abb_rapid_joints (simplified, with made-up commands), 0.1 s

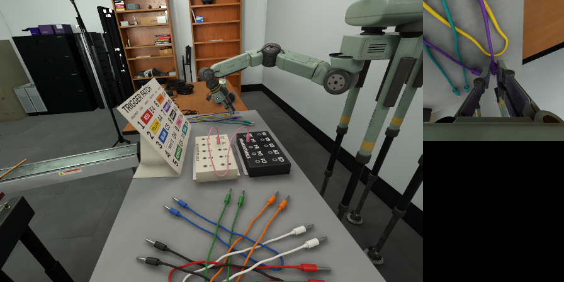R joints 35 107 -108 73 -64 109 40, 729 -62 40, -47 -22 -85, -4 -96 27, 13. Torso joints 599. Base. Camera 579 1001 447, 22 -84 -49, -97 -22 -6
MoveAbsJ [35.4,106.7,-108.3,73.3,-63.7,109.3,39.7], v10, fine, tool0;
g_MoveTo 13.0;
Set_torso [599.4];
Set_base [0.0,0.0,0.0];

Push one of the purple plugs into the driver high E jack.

MoveAbsJ [38.4,111.0,-104.7,78.0,-62.7,108.2,40.6], v200, fine, tool0;
g_MoveTo 0.0;
